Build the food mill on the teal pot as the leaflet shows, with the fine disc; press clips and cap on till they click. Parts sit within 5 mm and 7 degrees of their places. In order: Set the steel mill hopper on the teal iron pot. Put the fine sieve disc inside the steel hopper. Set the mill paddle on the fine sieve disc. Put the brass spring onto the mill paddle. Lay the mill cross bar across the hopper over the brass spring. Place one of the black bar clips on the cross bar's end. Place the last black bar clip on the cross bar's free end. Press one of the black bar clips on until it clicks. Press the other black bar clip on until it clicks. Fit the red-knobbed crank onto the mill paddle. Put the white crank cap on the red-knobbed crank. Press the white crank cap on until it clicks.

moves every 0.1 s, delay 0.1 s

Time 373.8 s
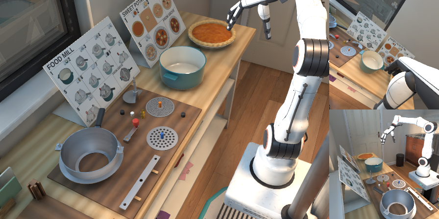C544 R584679548499600500412500547136t521485675i530648677m506649678r482650673l460647646e601633437

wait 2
Ri501500500m501500500r500485502l500497502
Ri503500500m502500500r501441491l502469509
Rm503500500r502417458l509424494
Ri502501500r503433425l510416454
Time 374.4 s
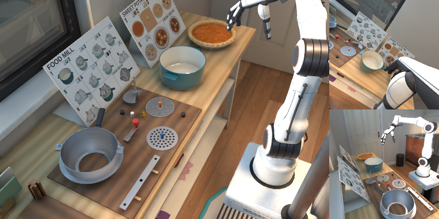C544 R584679548499600500412500547136t521485675i532648677m507649678r483604669l462623654e601633437

Rr502472437l506449436
Rr501496469l501488453
Rr501500493l500501483
Ri501499500r501500497l501501493
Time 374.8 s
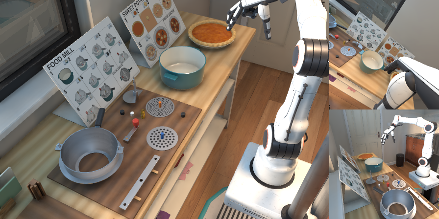C544 R584679548499600500412500547136t521484675i533648677m509649678r485557596l469554590e601633437

R497495498t500506502i501494501m500494500r500500498l501501495
R491488495t500511501i500490500m500488500
R483485490500499500500t500511501i500494499m500488500
R474487485501498501500t500511500i500496498m500488500
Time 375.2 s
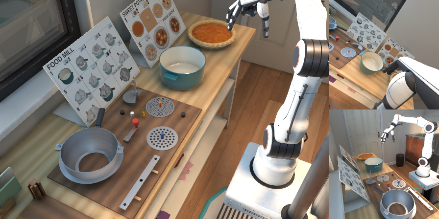C544 R582676546500600500412500547124t522493677i533636680m509640678r486557594l470555585e601633436

R468491481501497501500t500511500i500493499m500488500
R467494479501497502500t500511500i500489500m500488500
R468497479501496502500t500511500i500489500m500488500
R468498479501496503500t500511500i500489500m500488500
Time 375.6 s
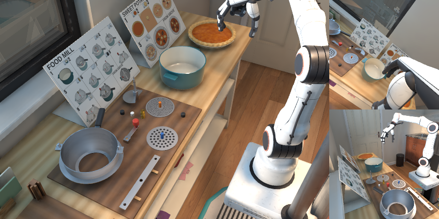C544 R568672538498600501410498543097t522507677i533626678m509624678r486557594l470555585e601633430

R468499479501495503500t500510500i500489500m500488500
R468500479501494503500t500509500i500489500m500488500
R469502479501494504500t500510500i500488500m500488500
R470502479501493504500t500509500i500488500m500488500
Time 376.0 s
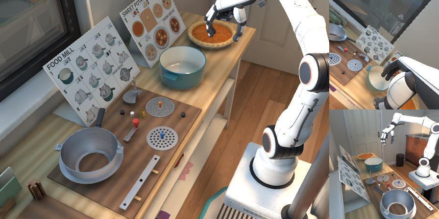C544 R554672529495600502407495536069t522520677i533612678m509608678r486557594l470555585e603634423

R469503478501492505500t500510500i500488500m500488500
R470503478501491505500t500510500i500487500m500488500
R470503478500491505500t500510500i500487500m500494500
R471504478500490506500t500511500i500494500m500495500
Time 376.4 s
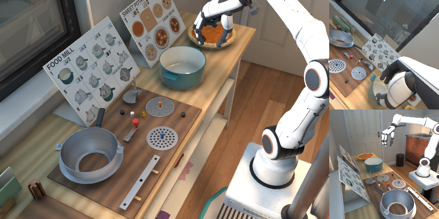C544 R540674520489599503403489524040t522532677i533595678m509593678r486557594l470555585e606635419

R470505478500489506500t500511500i500495500m500496500
R471505478501489506500t500509497i500494498m500493498r500500498l500500499
R471505478500488507500t500501500i500498500m500499500r500501500l501500500
R472506478500488507500t500503499i500498499m500498499r500501500
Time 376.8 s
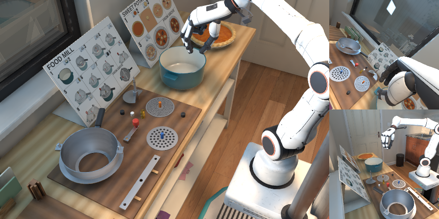C544 R527676510481598502402481508020t522545675i533586677m509586677r486557593l470555584e609635418

R471507478500488507500t501515497i499494499m500494498r500501497l500501497
R471507478499488507500t500500501i500501500m500501500r500499500l500500501
R472507478499488506500t500502500i500499500m500499500r500499500l500499500
R472507479499488506500t499492502i501505501m500505502r500500502l500499502
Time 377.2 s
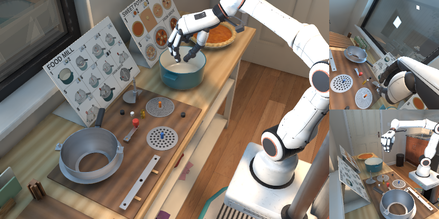C544 R514678500473596498404473490014t522550676i533585677m509585677r486557593l470556584e610635420

R472507478498488507500
R472508478498488507500
R472509478498488507500
R472509478497488506500
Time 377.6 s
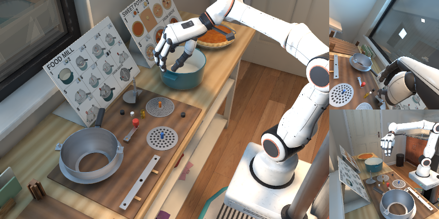C544 R501682490466594491410465473022t521545677i534588678m509588678r486557594l469555585e609634425

R472510478497488506500
R472510478497489506500
R473509477497490505500
R473509477497491505500
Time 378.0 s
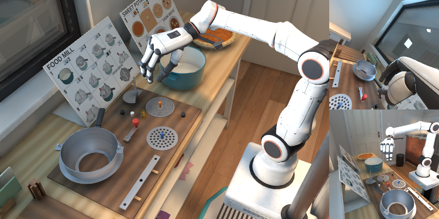C544 R488686480461590481419457460022t521545677i534588678m509588678r486557594l469555585e605633432

R473510477498492505500
R473512477498492504500
R474511477498493504500
R474511477497494504500
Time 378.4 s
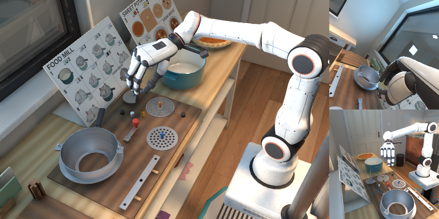C544 R476690469460588474427452451022t521545677i534588678m509588678r486557594l469555585e600633438

R474512477498494504500
R475514477498495503500
R476515476498496502500
R476515476498497502500
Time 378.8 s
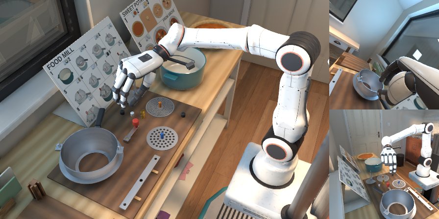C544 R465696458460586468433448447022t521545677i534588678m509588678r486557594l469555585e593634443

R477517477499497503500
R479520479499498503500
R484521483499499502500
R491519490
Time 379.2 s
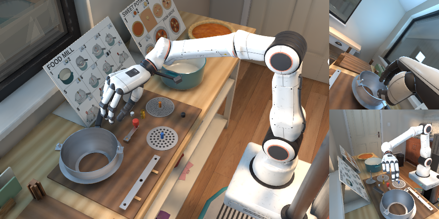C544 R455704448459584465436446445022t521545677i534588678m509588678r486557594l469555585e585635446

R496513496
R499505499500500501500
hold
hold
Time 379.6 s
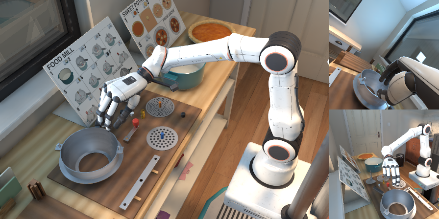C544 R453709446459584464437446444022t521545677i534588678m509588678r486557594l469555585e582636447

hold
hold
R502499501
R502498501
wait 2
R501501500
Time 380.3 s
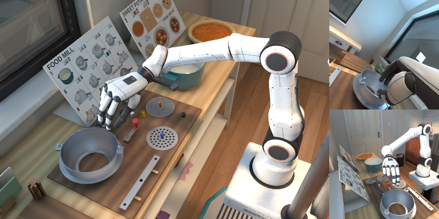C544 R453708446459584465437446445022t521545677i534588678m509588678r486557594l469555585e582636447

R501508501
R501516501499499500500
R501524501
R501528500
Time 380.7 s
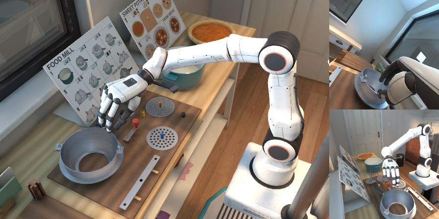C544 R453712446459584464437445444022t521545677i534588678m509588678r486557594l469555585e580636448

R501524500
R501516500t500503500i500498500m500497500
R501508500t500506500i500496500m500495500
R501504500i500495500m500495500
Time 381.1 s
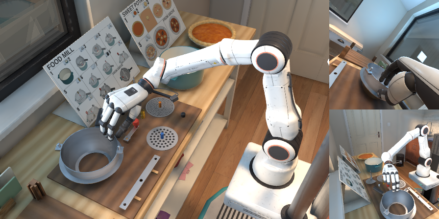C544 R453722446459584463438445445021t521545677i534588678m509588678r486557594l469555585e576638450

Rt500505500i500495500m500495500
Rt500504500i500495500m500495500
Rt500504500i500495500m500495500
Rt500504500i499500500m500500499
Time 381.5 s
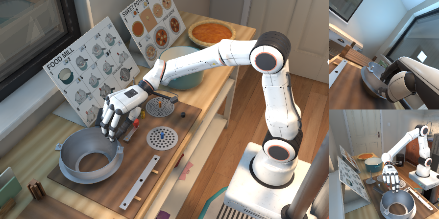C544 R453723446459584463437445445008t521552677i534582678m509581678r486557594l469555585e576638450

Rt500504500i500501500
Rt500500499i500499500m500499500
Rt501513495i499491497m500491497r500500498l501501498
Rt503527488i497484494m499484493r500500496l501501496
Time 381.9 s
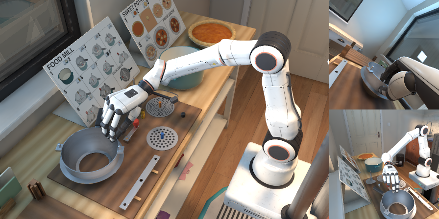C544 R453723446459584464437445444004t522556676i534580678m509580678r486557594l469555585e576638450

Rt504536483i496481492m499481490r500500496
Rr500500496l501501496
Rt504534485r500500496l501501496
Rr500501496
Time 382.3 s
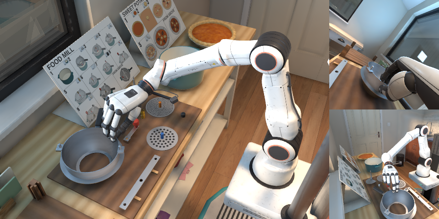C544 R453724446459584464437446444000t522559675i534578677m511578677r486557588l470557580e576638450

Rr500501496l500501497
hold
Rr499501496l500501497
hold
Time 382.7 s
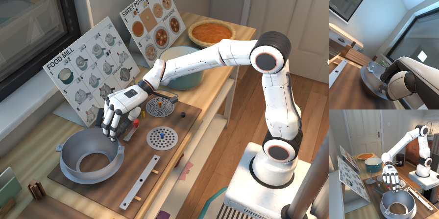C544 R453724446459584464437446444000t522559675i534578677m511578678r486558584l470558576e576638450

Rr500501497l500501497
hold
Rm496481490r500502498
hold
hold
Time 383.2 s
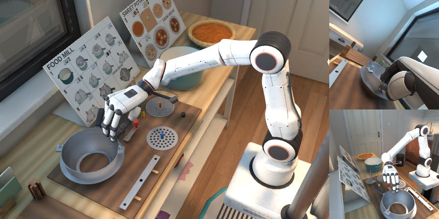C544 R453724446459584464437446444000t522559675i534578677m510578678r486559580l469559573e576638450

hold
hold
R501489501
R502479501
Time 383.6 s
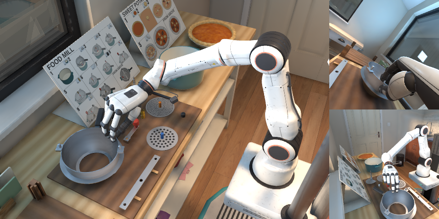C544 R453724446460584464437446444000t521559675i534578677m506578678r486560580l469559573e576638450

R506468505
R510462511
R517460522499501501500
R524463531499502501500
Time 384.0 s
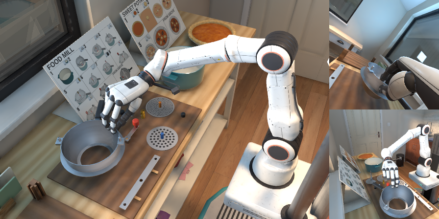C544 R455712448460584464437446444000t521559675i534578678m506578678r486560580l469559573e581636448

R528469535499502501500
R530473537499502501500
R531477539499503501500
R532479541499504501500
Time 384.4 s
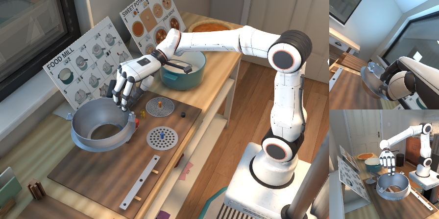C544 R465699463458584465436445447000t521559675i534578678m506578678r486560580l469559573e589635447

R532481540500504501500
R532483540500504501500
R532484541499505501500
R532486541499506501500
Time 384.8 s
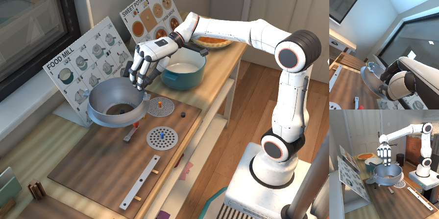C544 R479691480454583468433444451000t521559675i534578678m506578678r486560580l469559572e594634446

R533487542499506502500t504532485m501481489r499501499
R534488542499506502500
R534490543499507501500
R533491542500507501500
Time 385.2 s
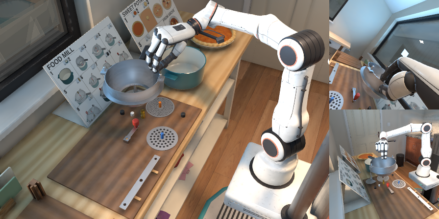C544 R493685498450581471430442459000t522559675i534578678m508578678r485561579l469559572e596634447

R533492541500506502500
R534493542500506502500
R533494542499506502500
R533495542499506502500
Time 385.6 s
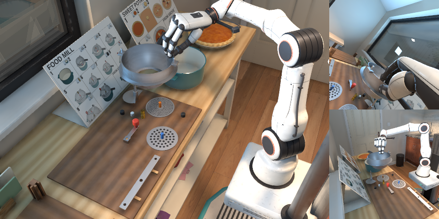C544 R507682517446580476427441466000t522559675i534578678m509578678r485561579l469559572e596634452

R533497543500505501500
R533498542500505501500
R534501543500505501500
R533503542500504502500
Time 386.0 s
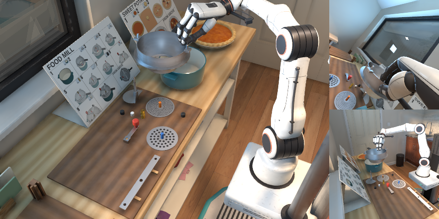C544 R521680535443580480425439473000t522559675i534578678m509578678r485561579l469559572e597637462

R532506542500503502500
R532510541500502501500
R530516538500502501500
R527523534
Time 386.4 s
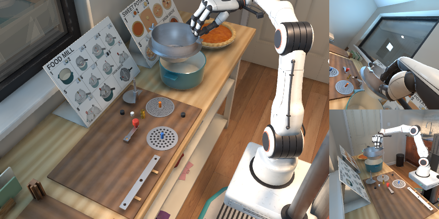C544 R535683554441579483425439476000t522559675i534578678m509578678r485561579l469559572e600642476

R518531523
R509535512t502532485
R503530503501501501500
R501522500
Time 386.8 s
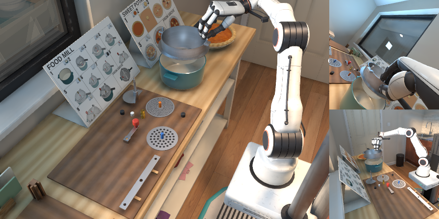C544 R544695565441579483425438477000t522559675i534578678m509578678r485561579l469559572e603648487

R500510498
R500502499500500501500
hold
hold
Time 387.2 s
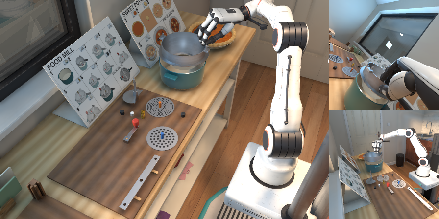C544 R544702565441579484424439478000t522559675i534578678m509578678r485561579l469559572e603649487

R500498498500500502500
hold
R500500498
R499505498501501500500
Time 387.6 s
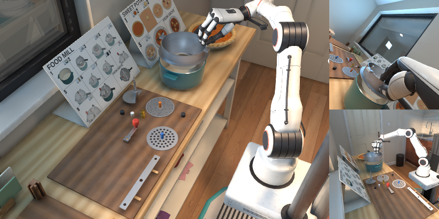C544 R544702565440579484425438478000t522559675i534578678m509578678r485561579l469559572e603649487

R498510498502501500500
R498512497502501500500t502531486m499480488
R499511498
R499506498
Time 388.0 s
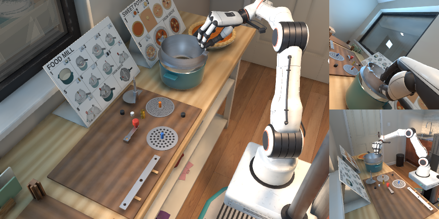C544 R543707565441580486424440478000t522559675i534578678m510578678r485561579l469559572e603648487

R500504499500500500500
R500503499500500499500
R500503499501500499500
R500502499501500498500
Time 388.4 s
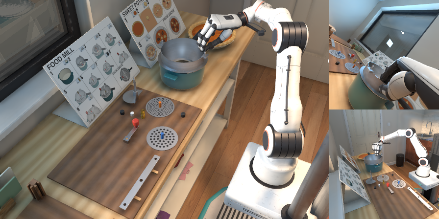C544 R543710565443581486422441478000t522559675i534578678m514578678r485561579l469559572e602649487

hold
R500499499
hold
hold
R500500498500500499500t501516494i498491497m496489494
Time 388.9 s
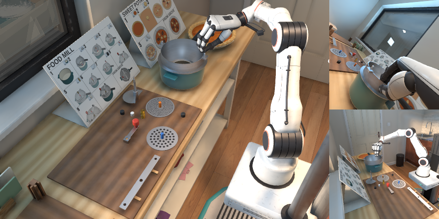C544 R543711565445582487421443477000t522559675i534578678m514578678r485561579l469559572e602648487

Rt500499500i500499500m500499500
Ri500501500m501501500
R500500499500500501500t500499500i500501500m501501500
Rt500498500i500502499m500501499
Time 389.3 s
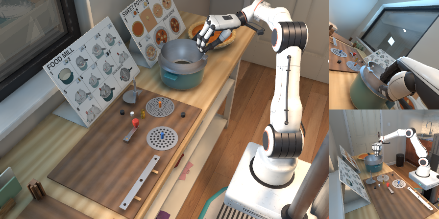C544 R543711565445583487420444477002t522557675i534580678m514580679r485561579l469559572e602648486

Rt500498500i500502499m500502499
Rt500493500i499505500m499506499r500498505l501498503
Rt499493501i499505501m497505500l501496505
Ri500502500m497502500r501496506l501498507
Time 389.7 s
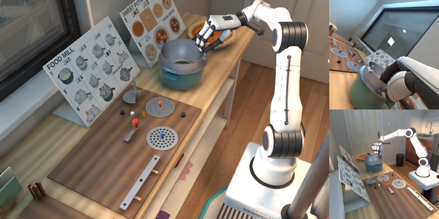C544 R542711565445582487421444477011t522552675i534584678m513585677r486559582l469558574e602648487

Rm497499500r500499508l501499505
R500494499m498499500r500499506
R500485499r500501505l500500502
R500475498t500497500i500503500m499503500r500500503l500500502
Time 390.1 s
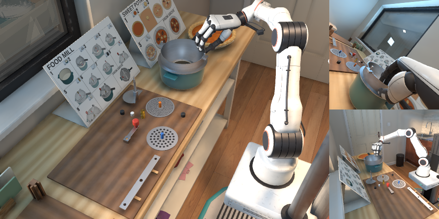C544 R542709565445582487421443477015t521548676i534584677m510585678r486557590l470556581e602648487

R500468497i500503501r500500503l500500503
R494464492500500499500
R485462482501500498500l501500502
R476468470502501496500
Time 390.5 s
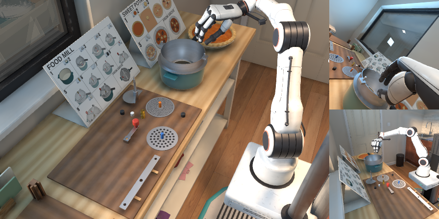C544 R541696563446583487420444477021t521546676i534588678m509588678r486557594l469556584e602646483

R469479461502501495500
R466492458502501493500
R465501457502501491500
R464507456502501490500
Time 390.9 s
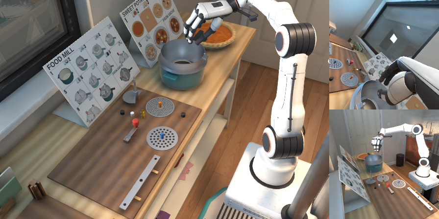C544 R528689546454588490415453477021t521546676i534588678m509588678r486557594l470556585e598638467

R464511457503501489500
R464515458503502487500
R466519459503502487500
R467523461503502488500
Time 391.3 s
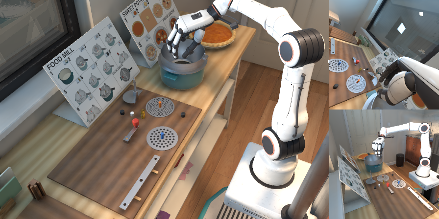C544 R513696528472596494407471478021t521546676i534588678m509588678r486557594l470556585e597634450

R467526462503502488500
R470530464503501489500
R472535467503501491500
R476539472502501493500
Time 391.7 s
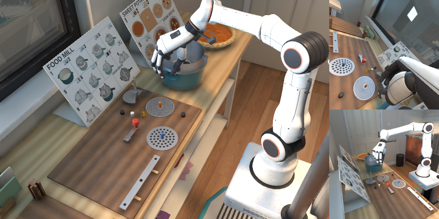C544 R500708513491600498403490479021t521546676i534588678m509588678r486557594l470556585e597633444

R481542477501501495500
R488538485501500497500
R494529493501500498500
R498517498
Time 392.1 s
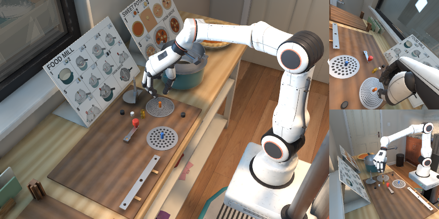C544 R493725504499600500402499480021t521546676i534588678m509588678r486557594l470556585e594634444

R501508499
hold
hold
hold
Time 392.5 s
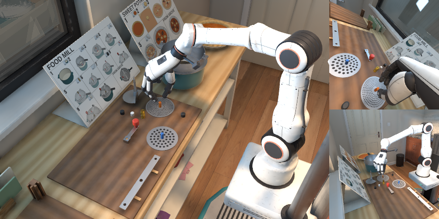C544 R493728504499600500402499480021t521546676i534588678m509588678r486557594l470556585e593634445

R500500500
hold
R499501500
hold
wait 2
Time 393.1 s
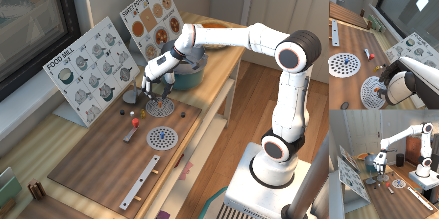C544 R492728504499600500402499480021t521546676i534588678m509588678r486557594l470556585e593634446

R502505499
R504511499
R504517500
R503519501
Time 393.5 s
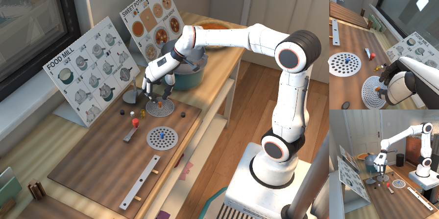C544 R493731504499600500402499480021t521546676i534588678m509588678r486557594l470556585e593634446

R501516500499500500500
R501510500t500502500i500496499m500498500
R501505499t500504500i500494499m500496500
R501503499t500504500i499495500m500496500
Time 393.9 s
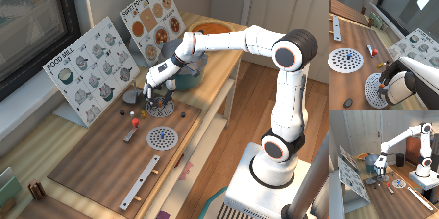C544 R494738504500600499402499480020t521546676i534587678m509588678r486557594l470556585e591634448

Rt500504500i499496500m500495500
Rt500504500i500496500m500495500
Rt500504500i500495500m500495500
Rt500504500i500496500m500495500
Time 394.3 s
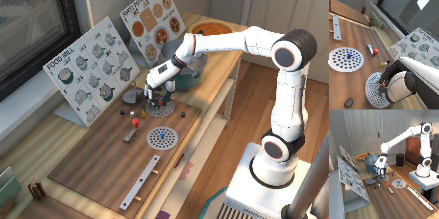C544 R494739504499600499402499480008t521551676i533580678m509581678r486557594l470556585e591634448

Rt500504500i500495500m500495500
Rt500501499i500500499m500499499
Rt500505498i499499499m500498498r500500497l500500498
Rt501510496i499498498m500497497r500500496l501500496
